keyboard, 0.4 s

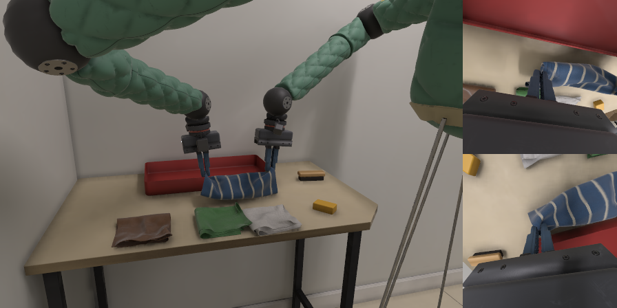R 123 329 984, -9 99 -8, -97 -10 -21, 7. L -81 330 940, 11 99 -1, 97 -10 21, 4. Base. Camera 417, 0 28 96, 100 0 0

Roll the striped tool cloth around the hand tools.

R> d3 r6 s12 k7 l1 L> d3 r4 s10 k3 l1 x4
